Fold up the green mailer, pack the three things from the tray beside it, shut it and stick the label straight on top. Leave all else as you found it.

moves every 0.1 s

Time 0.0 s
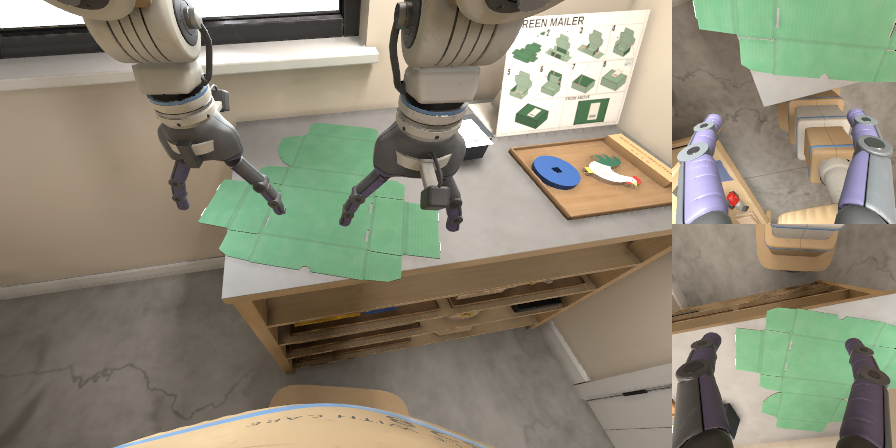C553 R522576310500600500400500506126t500426646i500574647e570493286 L460580321500600500600500494126t500575646i500426647e414496293 E503552

R501499499t500501500i500499500 L501499499t500499500i500501500
R502499505502500501500t500512500i500488500 L499499505501491499500t500488500i500512500
R504500515505500501500 L497499516503476497500
R506500522506500502500t500510499i500490499 L496499523504467495500t500489500i500511500
R507501524507500502500t500507499i500490499 L496499526504464494500t500493500i500511500
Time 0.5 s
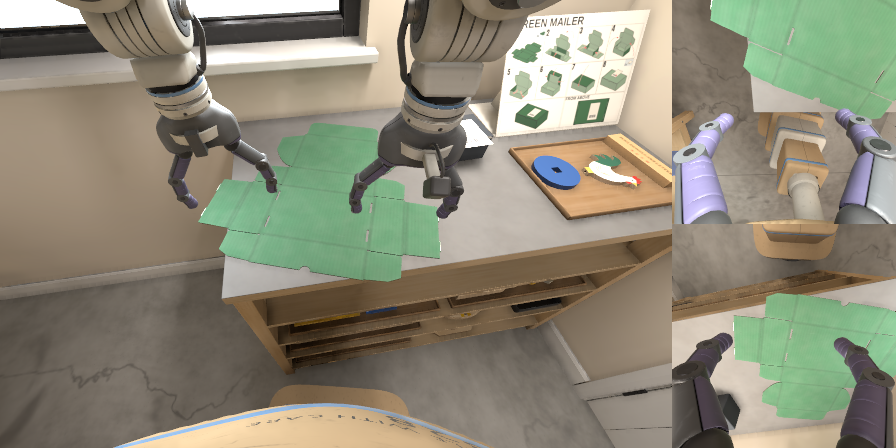C553 R523577318498600506400498506105t500439646i500560647e571494287 L459580328505600505595494530106t500561646i500439647e412498295 E503552

R507501523507500502500t500506500i500489500 L497498525504464493500t500494500i500511500
R507500522507499502500t500506500i500488500 L497498524503465493500t500495500i500511500
R507500523508499502500t500506500i500488500 L497499524503465492500t500494500i500511500
R506500523508500502500t500507500i500495500 L497499524502465491500t500493500i500511500
R506500523508500502500t500508500i500495500 L496499525501464490500t500492500i500511500
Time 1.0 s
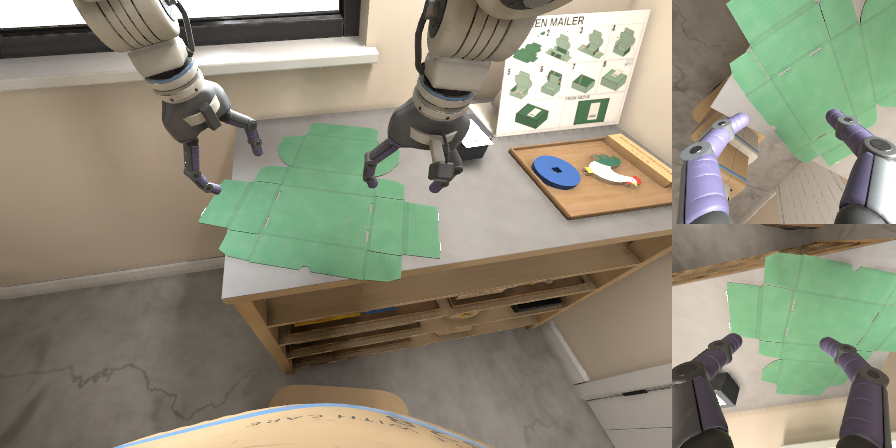C553 R526577331494598519400493504080t500449646i500546647e575496288 L457580342513598514555481581078t500551647i500456647e408504296 E503552

R506500523507500502500t500508500 L496498525501465490500t500492500i500511500
R507501523507500503500t500499501i500493500 L497499525500466490500t500492500i500505500
R507501523508500503500t500509500i500478497e505504502 L497499525499466489500t500492500i500505500
R507500523508500502500t500502500i500501500 L497499525499465488500t500493500i500504500
R507499523507500502500t500503499i500506500 L496499525499465487500t500500499i500502499e498510504
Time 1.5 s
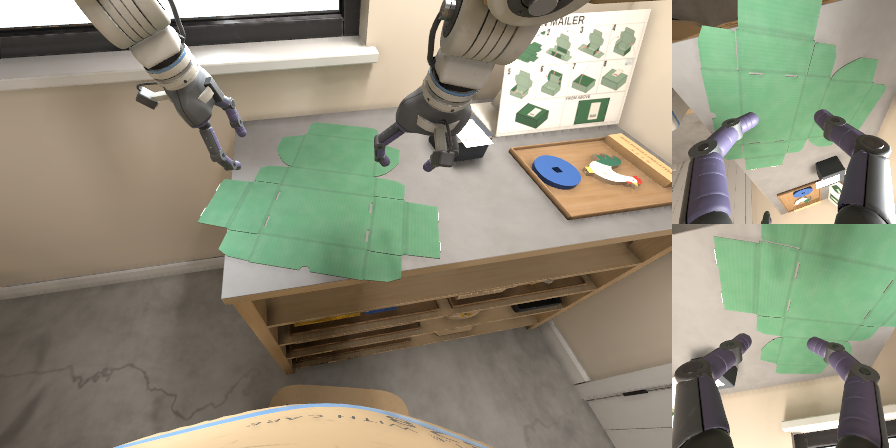C553 R529578344490594531401489503061t500457646i500535646e577498289 L455580357521595524491478597057t500539646i500466647e405510299 E503552

R506500523507500502500i500511501 L496498525498466486500t500492499i500515497
R507501523508500502500 L497498525497467485500t500495500i500501500
R507501523508500502500 L497499524497468485500t500495500
R507501523507500502500 L497499524496467485500
R506501523507500502500 L496499524495467484500
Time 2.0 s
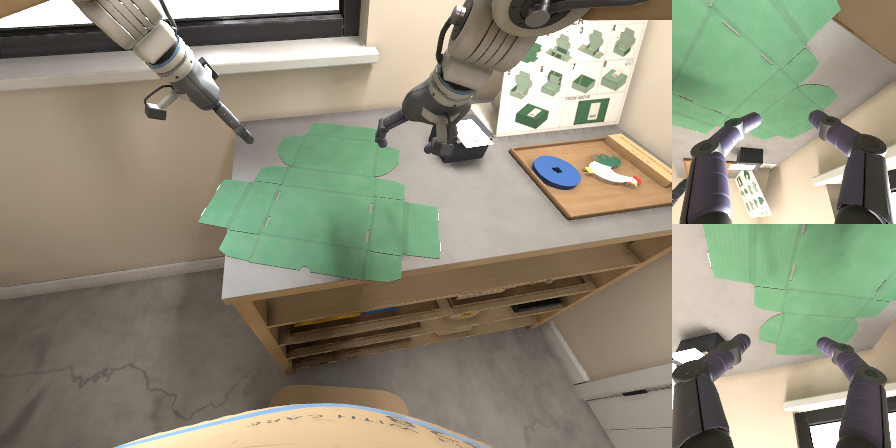C553 R532579358487589543401485501069t500457646i500543647e580502291 L453580371529590533432495573050t500534646i500468647e405516301 E503552

R506500523508499502500 L496499524495468484500
R507500522507499502500 L497499524495469483500
R507500522507500503500 L498498524494470482500
R505500517506500502500 L498499518495478486500
R503500507 L499499507498489494500
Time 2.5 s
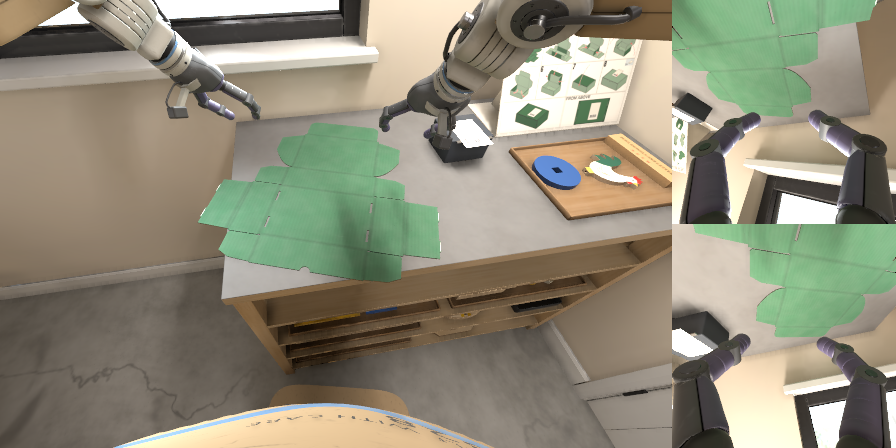C553 R535580370484584552402482498069t500457646i500543647e582507293 L451580383536584540408524532050t500534646i500467647e408522303 E503552

hold
hold
hold
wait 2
R501498497 L502498497
hold
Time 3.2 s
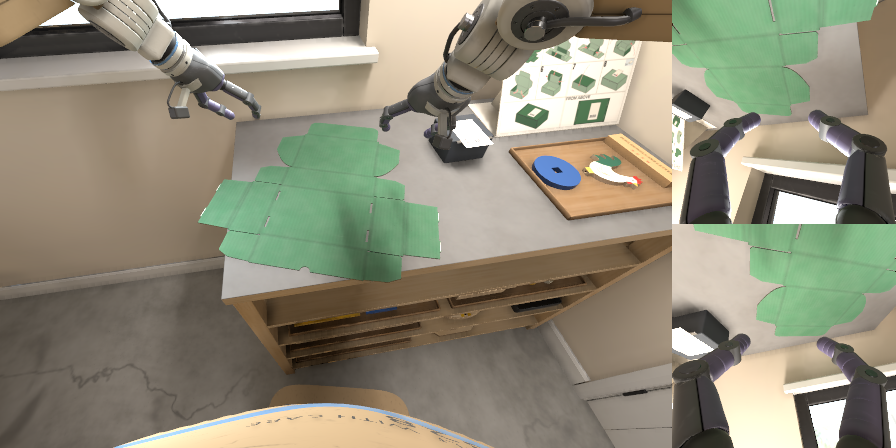C553 R535580369484583553402482498069t500457646i500543647e583507293 L451580383535584540408524532050t500534646i500467647e407523303 E503552

hold
L501498497
hold
hold
B496504498
B489509494
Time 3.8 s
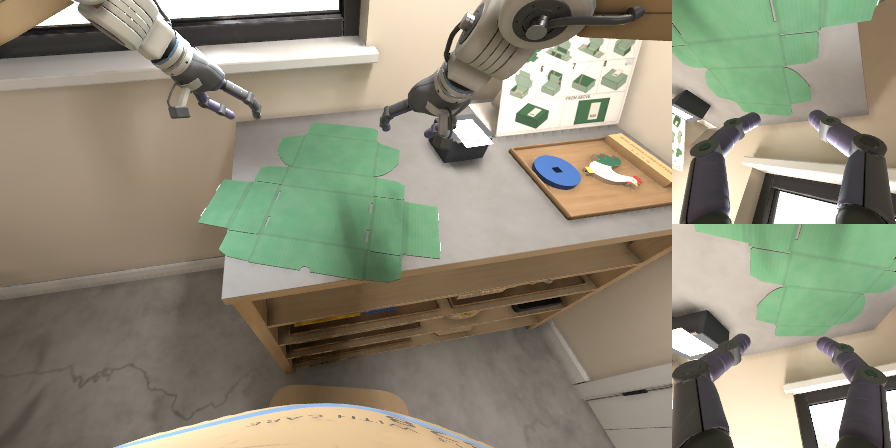C553 R535580369484583553402482498069t500457646i500543647e582506292 L451580383535584540408523532050t500534646i500467647e407522303 E503552

B487511493
B491507496
hold
hold
hold
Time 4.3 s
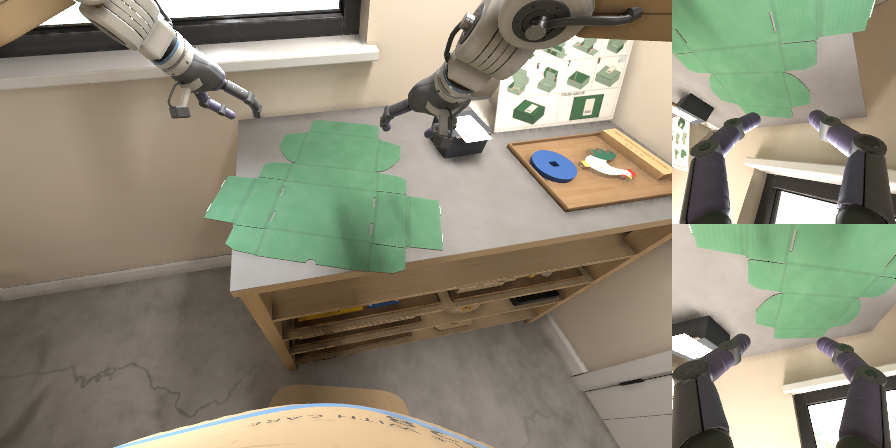C553 R535580370484583553402482498069t500457646i500543647e583507293 L452580383536584540408524532050t500534646i500467647e408523304 E504552

hold
hold
L499498496
hold
hold
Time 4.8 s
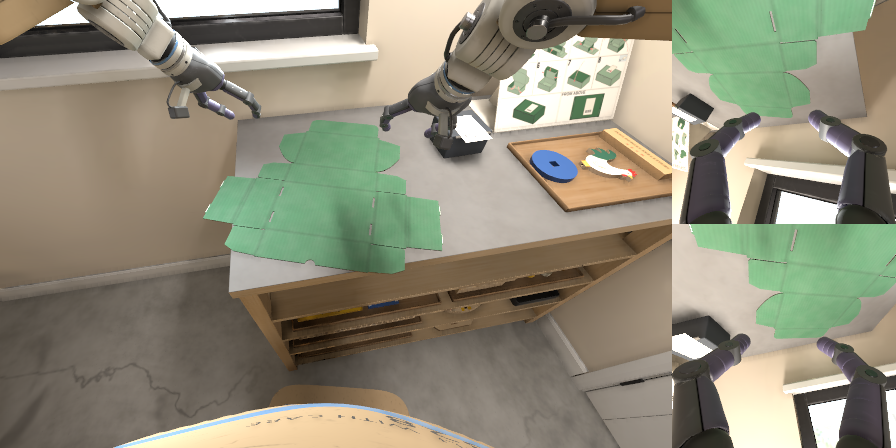C553 R535580369484583553402482498069t500457646i500543647e583506293 L451580383535584540408523532050t500534646i500467647e407523303 E503552

hold
hold
R501501498e501510503 L500501498
R501508498e504523506 L500507498e505514503
R501516499e505534508 L501516498e505523504
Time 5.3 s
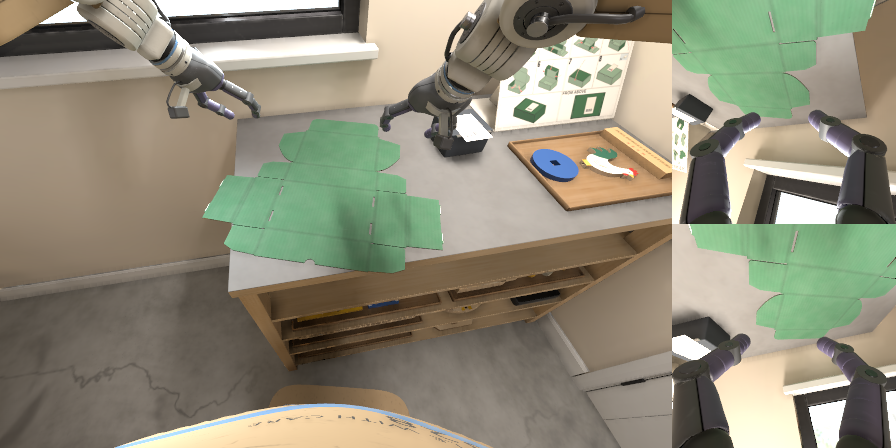C553 R535580369484583553402482498069t500457646i500543647e584509294 L451580383535584541408523532050t500534646i500467647e407523304 E503552

R500522499e504539508 L501523498e504528504
R500525499e503540508 L501525498e503530504
R500521498e501533506 L501520497e503525503
R501518498e500530504 L500518497e504522503
R501519498e500531504 L500518497e504524503
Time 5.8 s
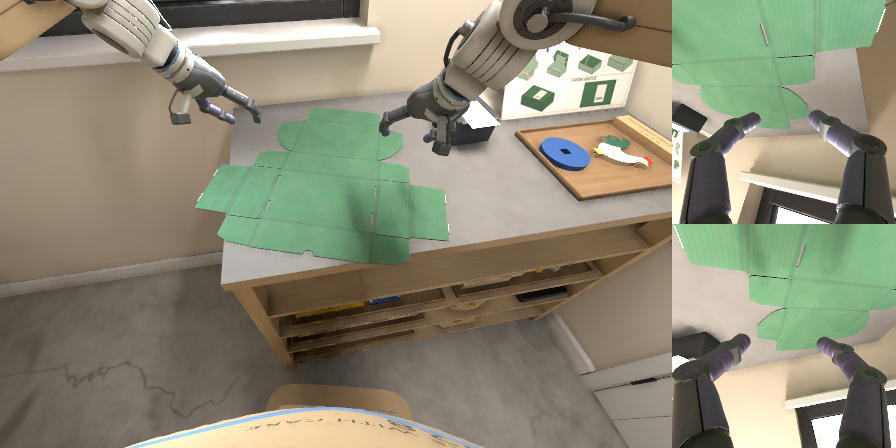C553 R535582368484583553402482498069t500457646i500543647e587517295 L451582382535584540408523532050t500534646i500467647e407527304 E503552

R501521499e500534505 L501521498e504526503
R500521499e499532505 L501521498e504525503
R500519499e499530504 L500520498e504524503
R500520498e499532504 L500519498e504525503
R501519498e499533505 L501519498e504526504
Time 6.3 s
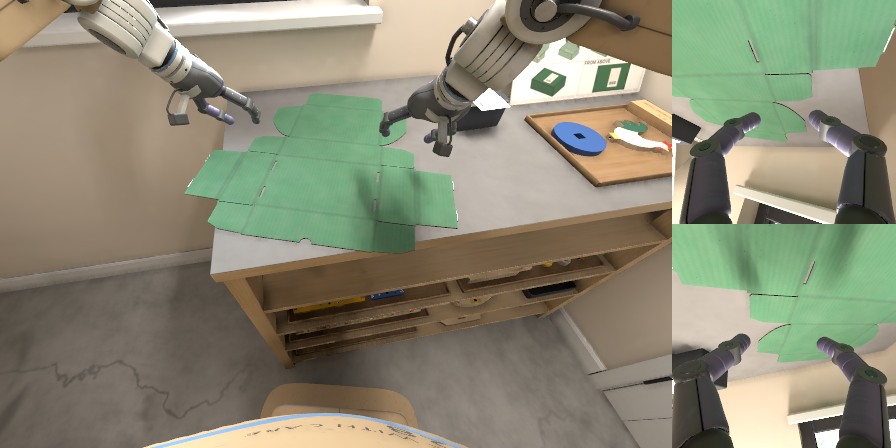C553 R535581367484583553402482498069t500457646i500543647e588521296 L451581381535584540408523532050t500534646i500467647e406528303 E503552

R501515498e499531504 L501516498e504523504
R500508498e498524504 L501509498e504517503
Re497514503 L501501497e505508502
hold
hold
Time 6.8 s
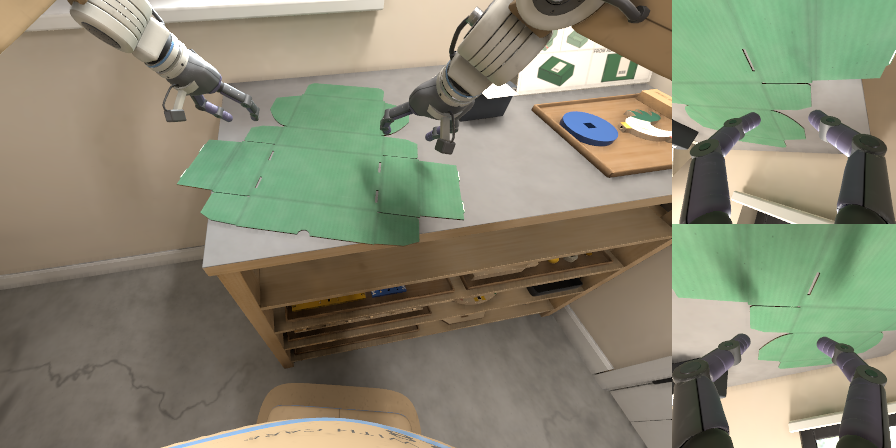C553 R535579366484583553402482498069t500457646i500543647e588524297 L451579380535584541408524532050t500534646i500467647e406529303 E503552

hold
R501500499
R501505500 L501505500
R502518504e499506501 L502518504e506506504
R503528507e499511502 L502528506e507511504
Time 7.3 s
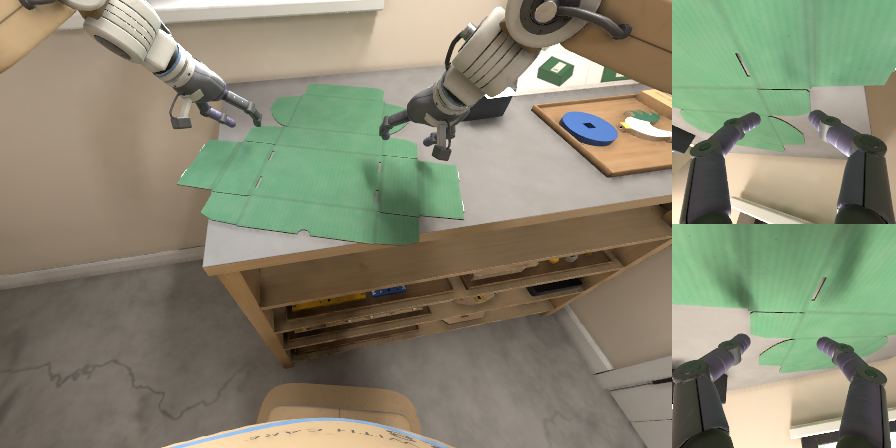C553 R535585368484584553402482498069t500457646i500543647e588525297 L451585382535585540408523532050t500534646i500467647e407530304 E503552

R503526506 L502526505
R502521503 L502521503
R501516500 L501517500
R501511499 L500511498
L501507497
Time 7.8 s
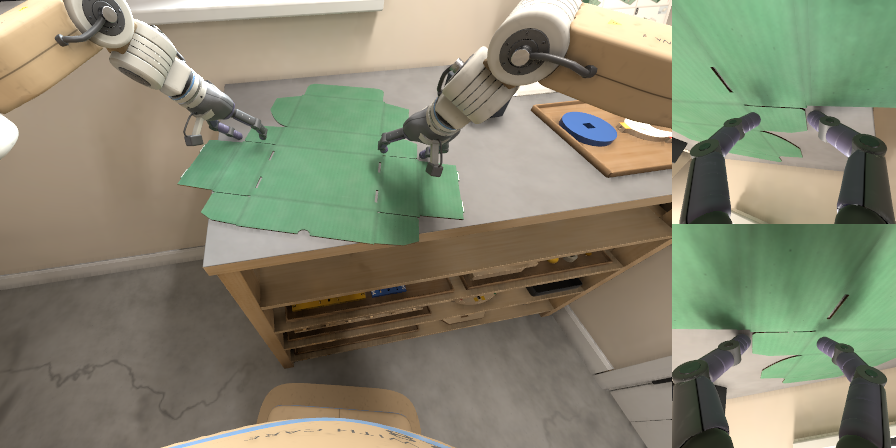C553 R536593370484583554402482498069t500457645i500543647e588531298 L452593384535584542408523532049t500532645i500467647e408535305 E503552

R500506499 L501507497t500501501
Rt500499501
hold
R499505498 L502505496t500503502
R497502496t500499502 L504503492
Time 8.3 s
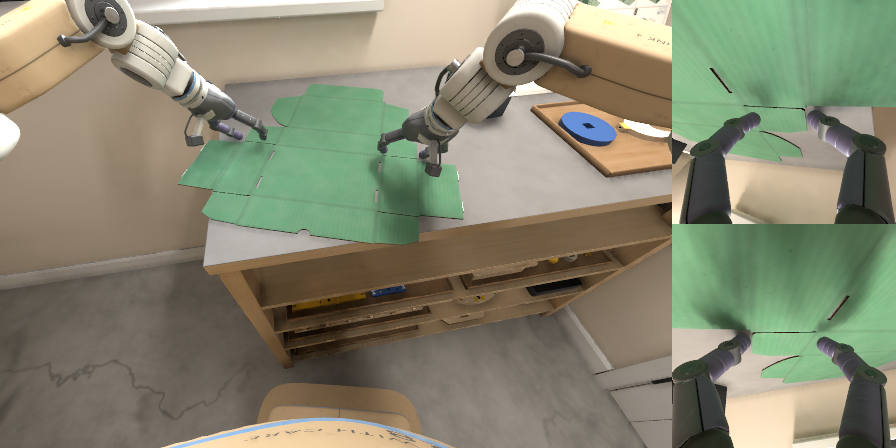C552 R535593370485583554401484498069t500457646i500543647e587531299 L452593384534584542408522532049t500533646i500467647e408535305 E503552

R496501493499499502500 L505502486
R496501489499498502500t500500501 L503503477497499499500
R498502486500497502500 L500503470497498499500
R499502486500497501500 L498503467496498500500
R500502487500497501500 L498503468496498500500
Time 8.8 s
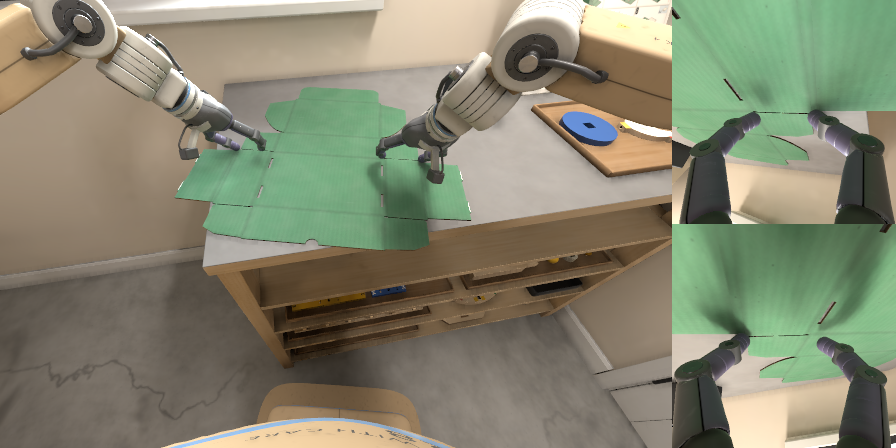C553 R534593365483583554402484494070t500456647i500543647e590531297 L452592372533585541407522529049t500533647i500467647e399538301 E503552

R500502487499497501500 L499503469496498500500t500502500
R500502487499497501500 L499502469496498500500e486499492
R500502487499497501500t500501500 L499502469497497500500e487494493
R500502487500496501500 L500502469497498501500e489492494
R500502487500496501500t500500499 L500502468496498501500e490492493
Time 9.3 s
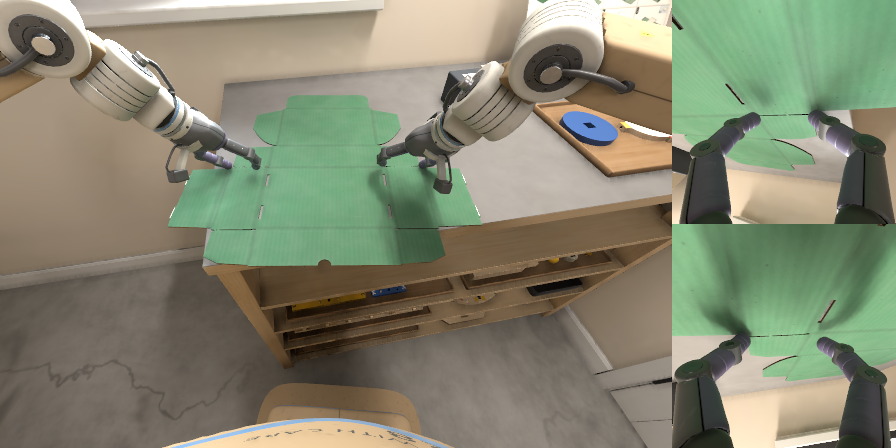C553 R534592360479582553402484487069t500457646i500543647e594531296 L452592357530587539406521525049t500533646i500467647e391536297 E503552

R500502487499497501500t500500499 L500502469496498500500e490491493
R499502487499497500500 L500502470497498500500e491490494
R499502487500497500500 L500502469497498501500t500502500
R499501488500497501500 L500502470497498501500
R499501488499497501500e504503500 L501502470496498500500e495486495
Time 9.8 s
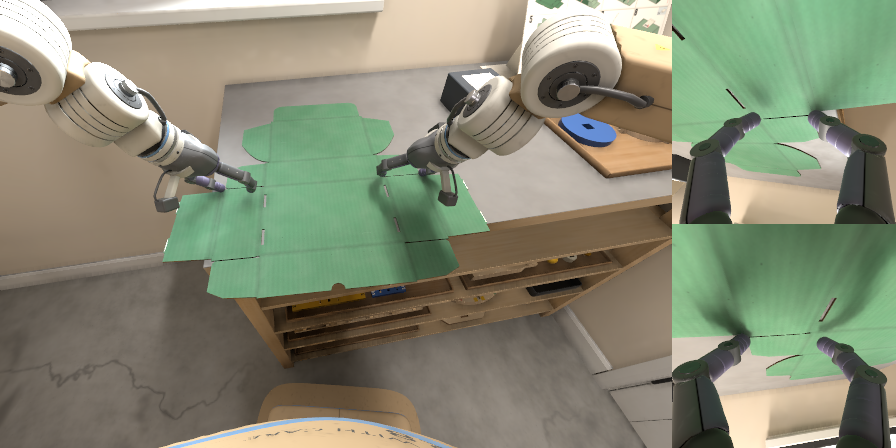C553 R533594354477582553403485481070t500457645i500543647e597532295 L452593342527589537404520521050t500533646i500467647e387533293 E503552

R499501487499497500500t500500501e505502498 L501502470496498500500e497482494
R499501488500497500500e505502498 L500502474497498500500t500502501e497488495
L500502484
L500502493
Lt500503501
hold
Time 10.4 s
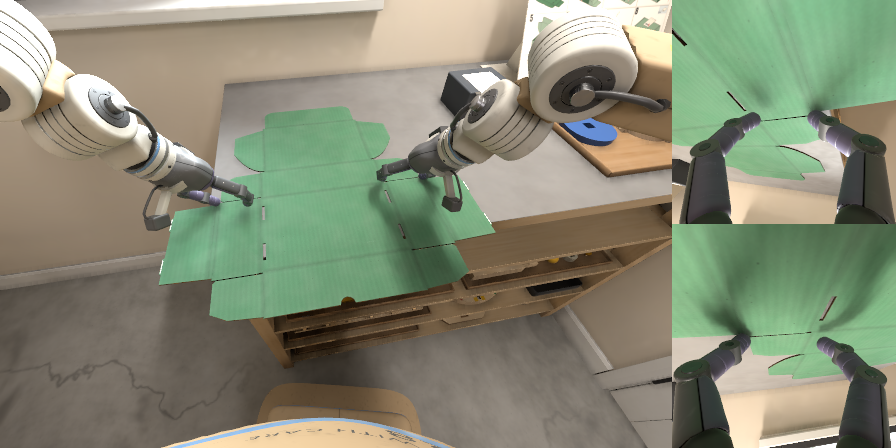C553 R533593351476582552404486478069t500457646i500543647e599532294 L452593334526590536404520519049t500533646i500467647e385526291 E503552

R500497498 L499500499
R501487498500500500500 L497494501
R499480492499499499500 L495489505500499499500t500504501
R495484474495498496500e493475499 L495488509501497495500t500501500
R491493458491496494500e487465498 L495491511501494492500t500499500
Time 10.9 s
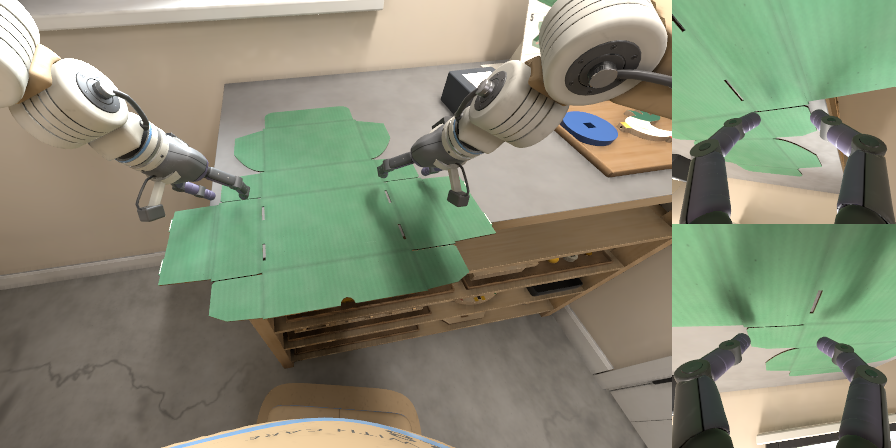C553 R532588346477584549404487477069t500457646i500543647e597525294 L451590337528589536404523517052t500536647i500467647e383525289 E503552

R490497452490496493500e484461496 L495494511501493489500t500498500
R491498451489496493500e480463495 L496495512500493488500
R491498451489496493500e479466494 L496495513500492488500
R491499450488496493500e477471494 L496496513500492488500
R491499451488496493500e477479496 L497496513501492488500
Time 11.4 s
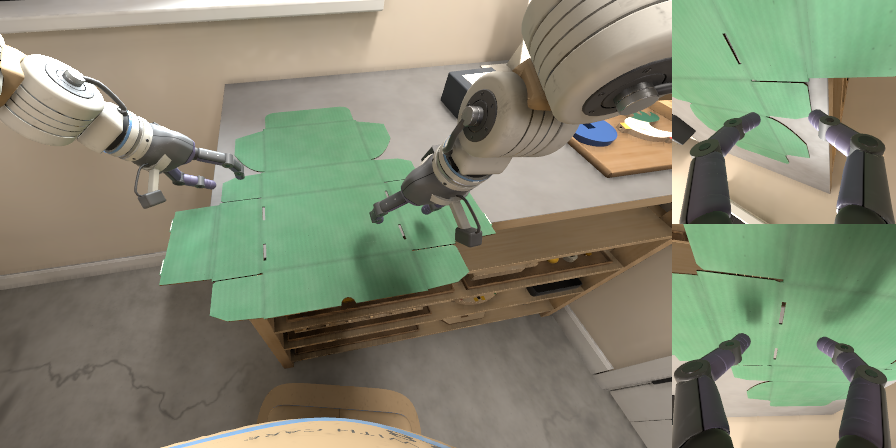C553 R527588321485594532404494471069t500457646i500543647e588507291 L449588344540582541410543504050t500534647i500467647e377530284 E503552

R491499451489495492500e475479494 L497496513501492487500
R491499452489495492500e474482494 L496495513501492488500
R492503458490496494500e478491498 L496496513500493488500
R496511474494498497500 L498496514500493488500
R500519489 L498498515501493489500
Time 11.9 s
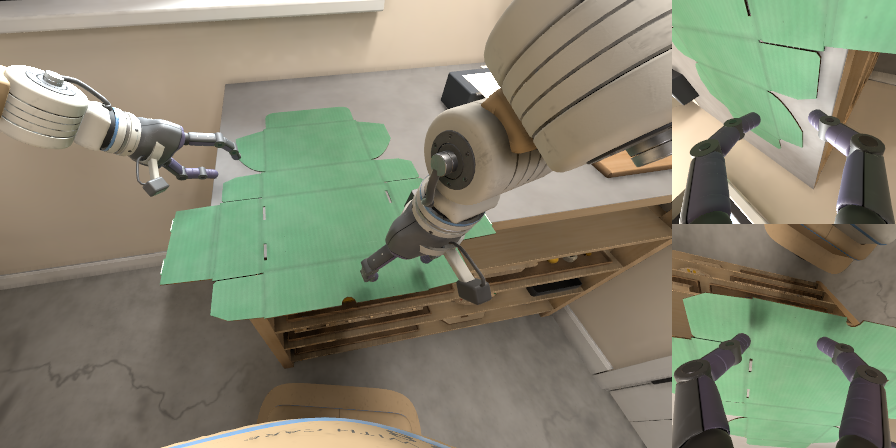C553 R523590299495599516406500465069t500457646i500543647e577500290 L447586352552571547422562492050t500534647i500467647e373535280 E503552

R502523495 L499500517501494490500
R501519496 L501502518501495493500
R501509497 L504505519
L510506518501499497500
L520503512501500494500
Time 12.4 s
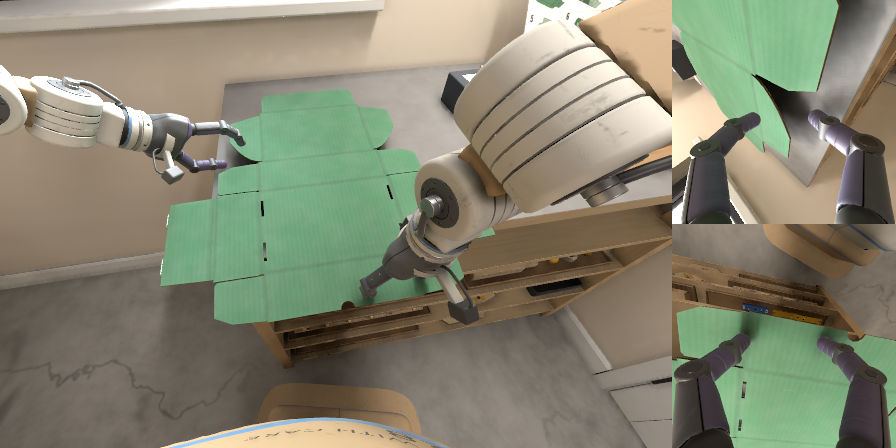C553 R524598298495599515406500465070t500456646i500543647e575505292 L448588362556565552430571487050t500534647i500467647e375540282 E503552

Rt500500499 L528499507502500491500
L531497505502500490500
L527497503502500491500
L516498501
hold
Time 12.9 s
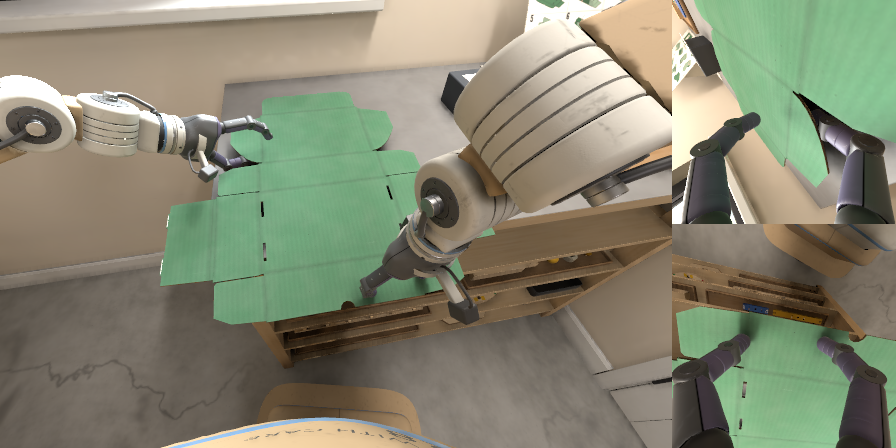C553 R524598298495599515406500465070t500457645i500543647e575505292 L461588366565555553441580489050t500534647i500467647e379545286 E503552

R500500499t500500501
hold
R501493500
R500478503
R499471507502499502500 Lt500499499
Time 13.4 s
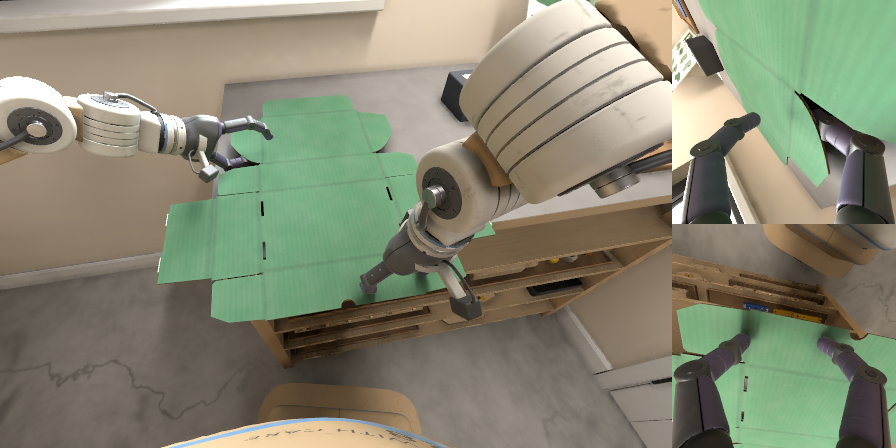C553 R523594299495599515406500465070t500456646i500543647e576503291 L461588366565554553441580490050t500534647i500467647e379545286 E503552

R499482513508496504500
R498494518512494507500
R497498521514494508500
R497498522515494509500
R496499521515494509500
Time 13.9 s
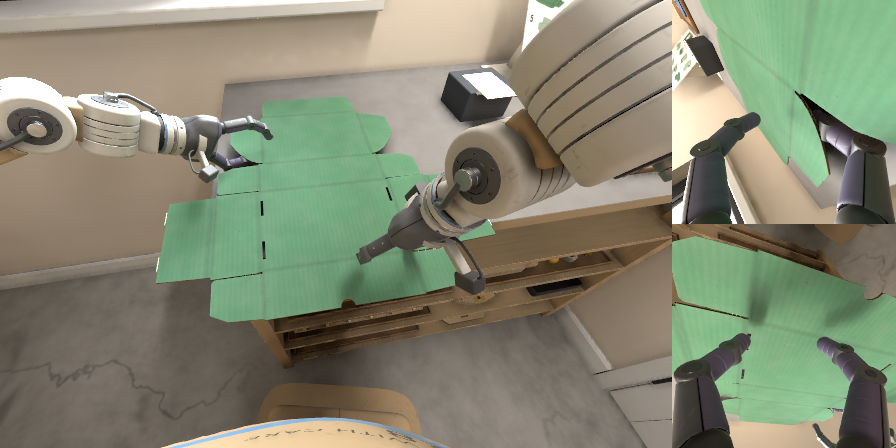C553 R521589309481592533410497456070t500457646i500543647e583503290 L461588366565554553441580490050t500533646i500467647e379545286 E503552

R497499521516494508500e516512503
R497499521516493508500e517515503
R497499521515493508500e521521504
R497499522515494509500e524526504
R497499521515494509500
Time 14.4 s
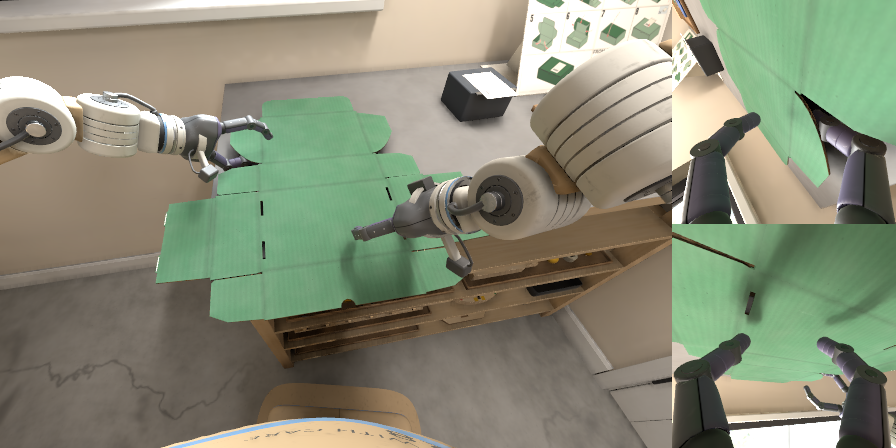C553 R518589322463576553416498445070t500457646i500543647e592511292 L461588366565554553441580490050t500533646i500467647e379545286 E503552

R496499521515493509500
R498503518513495507500
R500509510508498504500
R501515502
R500517499
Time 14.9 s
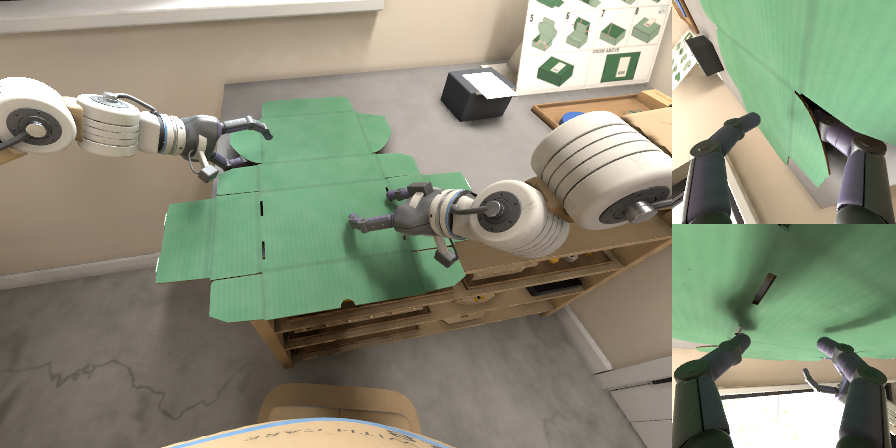C553 R517592330452562562421500439070t500457646i500543647e603528292 L461588366565554553441580490050t500533646i500467647e379545286 E503552

R500515498 Lt500500501
R501509498
L501497499502502501500
Ri500501501 L502493497506507505500
L503490495509511508500t500497499
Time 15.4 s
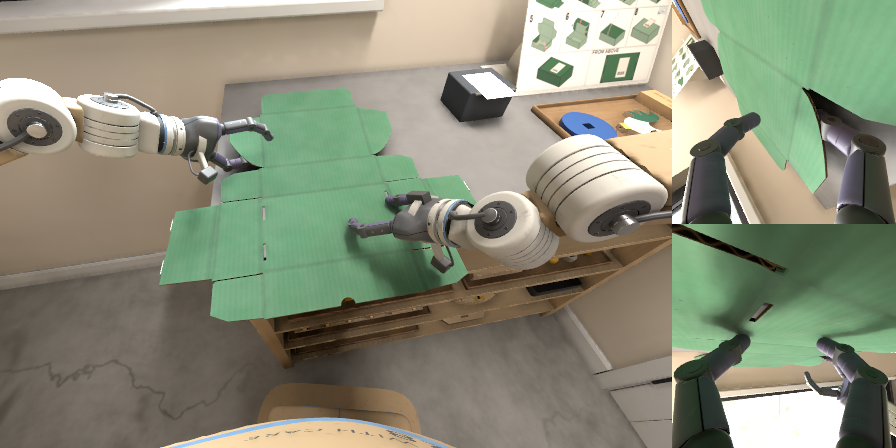C553 R517595330451560563420498440069t500456646i500542646e605533292 L461587365566554552439579495052t500536647i500467647e379544286 E503552

L503489493510513509500e500489501
Ri500502501 L502488492510514509500t500496499
L502485491510514508500t500496499
Ri500502502 L502483489510514508500t500496499
L502482487510514509500t500496499
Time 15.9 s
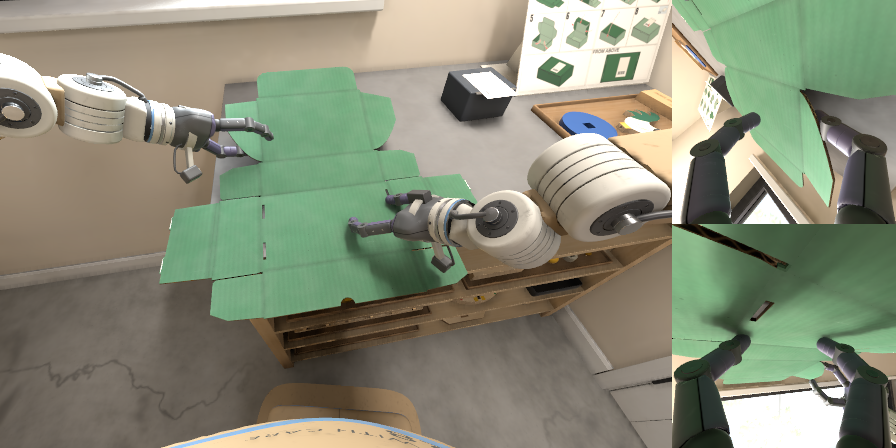C553 R517594330451560563420498440069t500457646i500542646e605532292 L462581361570555546430567526051t500535646i500467647e378539286 E503552

L502482486510514508500t500496499
Rt500500499 L503483485511514508500
L502485484511514508500t500495500
Ri500503501 L502486482511515507500
L502487481510515506500
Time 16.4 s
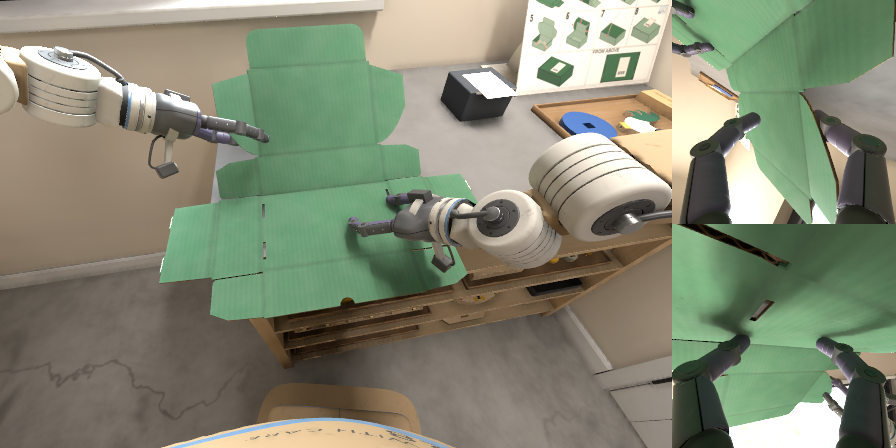C553 R517594330451560563420498439069t500456645i500542647e605532292 L463574353573557538433549556051t500534646i500467647e375534283 E503552

L502488481510515506500t500495499
L502489480510515506500
Rt500500501i500504501 L501492479509516505500
L501492479509516505500t500495499
L501494479510516504500t500495499
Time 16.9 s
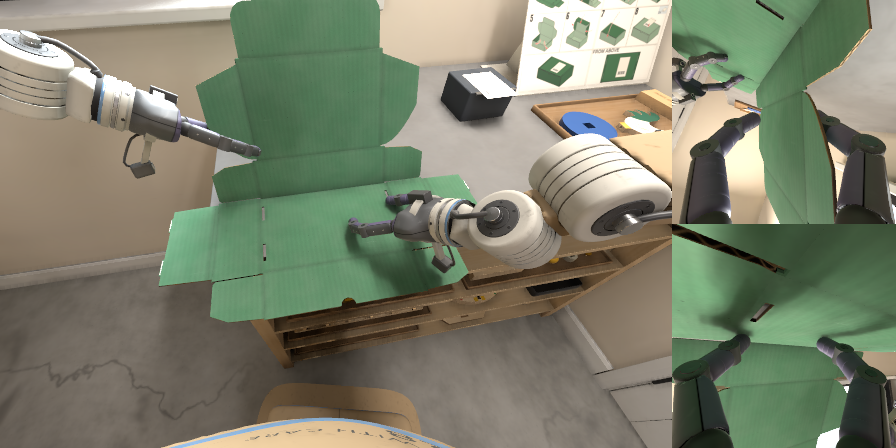C553 R517595330451560563421498439069t500457646i500543647e605532291 L463570342576558528448531580050t500534646i500467647e373532280 E503552

L501496480510516504500e497495496
Rt500499500 L500497480509517504500e498492497
L500498482508516505500e501493500
L499499487508515507500
Ri500504501 L499500490507516509500
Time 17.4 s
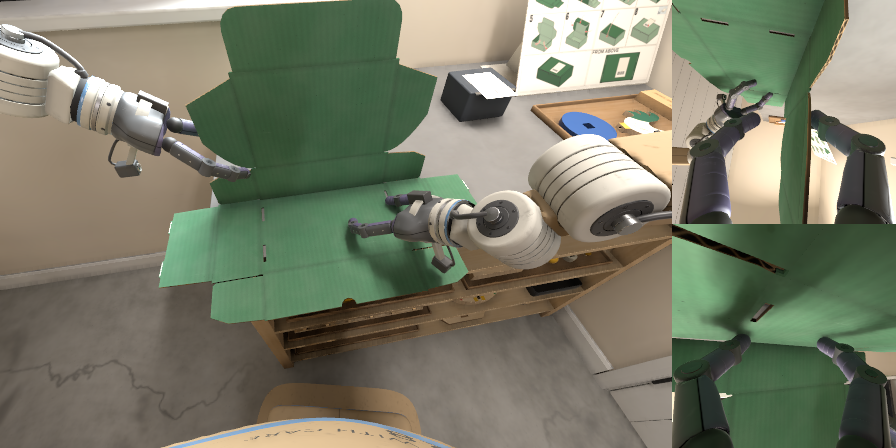C553 R517595330451561562421498439069t500457646i500543647e605533292 L463569333577562515472512595049t500533646i500467647e372529279 E503552

L499501491507516510500
L499501491507515509500
L498501491507514509500
L498501491507514509500t500497499
L499501491507515509500
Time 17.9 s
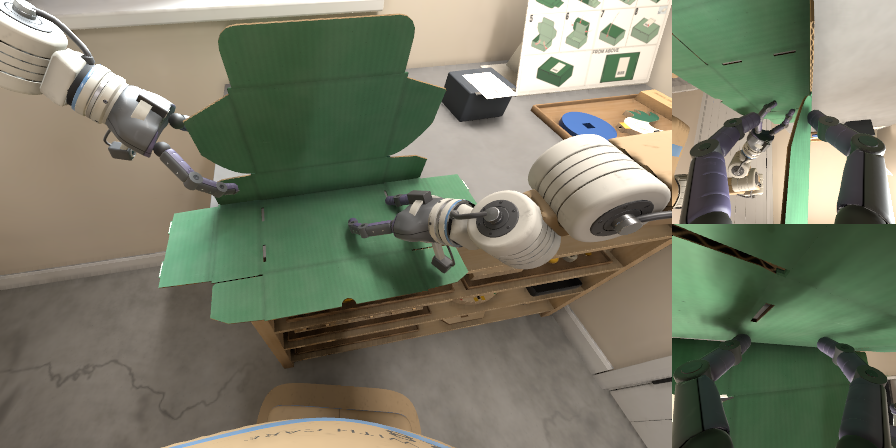C553 R517595330451560563421498439069t500457646i500543646e605533292 L461571329569573503499496600049t500532646i500467647e377523283 E503552

Rt500498500 L499502491507515509500
L499504492507515509500t500498500
L500504492507515509500
L500504492507515509500
L500506492507516508500t500499500
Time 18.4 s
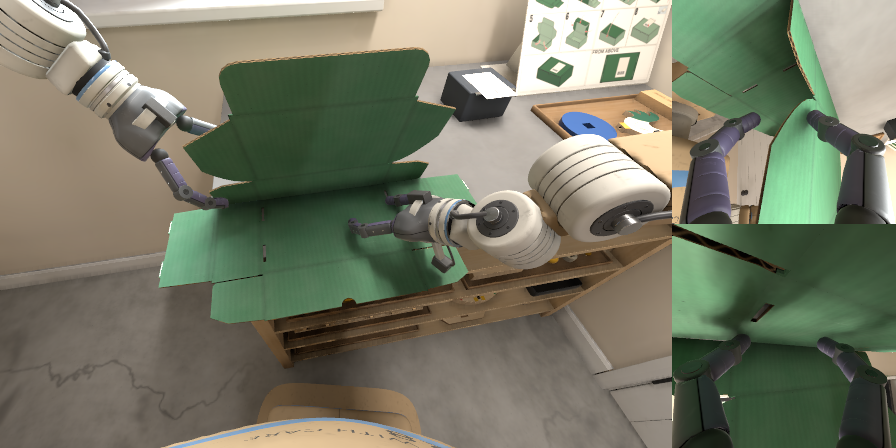C553 R517595330451560563421498439070t500457646i500543646e605533292 L461573325556583496528485595048t500532646i500467647e383517287 E503552

L500507494507516508500
Rt500498500 L501508496507516507500
L502509497507516507500t500500501
L502510497507516507500e516489507
L503510497507515509500t500501501e519488508
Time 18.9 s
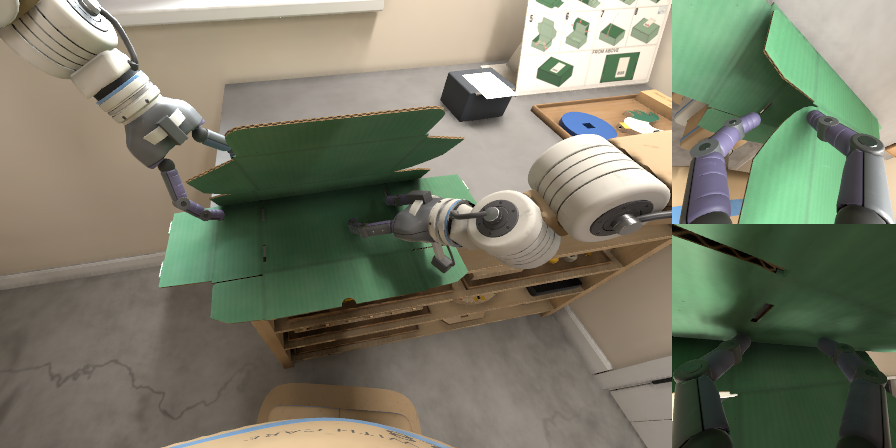C553 R517595330451561562421498439070t500457646i500543647e605533292 L460578323543590493557479579048t500532646i500467647e390512290 E503552

L504512496506514511500t500501500
L506514495506513513500
L506512496505511511500
Rt500497500 L504506498502506506500t500503500
L501501499499499501500t500505501
